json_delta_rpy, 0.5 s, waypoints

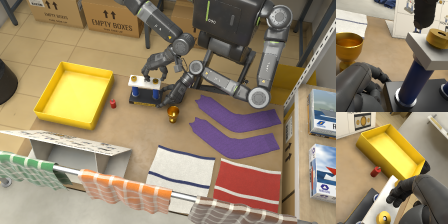R 413 -138 168, 2 -4 -100, 47 -88 4, 43, tips 15 18 124, 24 76 125, 7 77 126, -10 41 66, -22 39 60. L 404 -122 18, 30 -70 -64, -92 -40 0, 50, tips 14 -3 124, 16 -92 125, 6 -45 63, -10 -43 56, -22 -41 51. Base. Camera 1098 304 1173, -47 -26 -84, -50 87 1

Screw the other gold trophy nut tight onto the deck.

{"right": {"position": {"x": 0.0, "y": 0.0, "z": 14.0}, "rotation": {"roll": 0.0, "pitch": 0.3, "yaw": 0.4}, "grip": 0.44, "thumb": {"thumb_x": -0.1, "thumb_y": 0.1, "thumb_z": 0.0}, "index": {"index_x": 0.6, "index_y": 0.5, "index_z": -0.2}, "middle": {"middle_x": -0.6, "middle_y": -2.1, "middle_z": -0.7}, "ring": {"ring_x": 0.0, "ring_y": 0.1, "ring_z": 0.1}, "little": {"little_x": 0.2, "little_y": 0.0, "little_z": 0.1}}, "left": {"position": {"x": 0.6, "y": -0.4, "z": 0.2}, "rotation": {"roll": 0.5, "pitch": 0.0, "yaw": 0.4}, "grip": 0.37, "thumb": {"thumb_x": 2.0, "thumb_y": -34.0, "thumb_z": -4.0}, "index": {"index_x": 1.9, "index_y": 37.4, "index_z": -5.1}, "middle": {"middle_x": 0.0, "middle_y": 0.0, "middle_z": -0.1}, "ring": {"ring_x": -0.1, "ring_y": -0.2, "ring_z": -0.1}, "little": {"little_x": 0.3, "little_y": 0.0, "little_z": -0.1}}, "base": {"forward": -0.3, "left": 0.3, "turn_left": 0.0}}
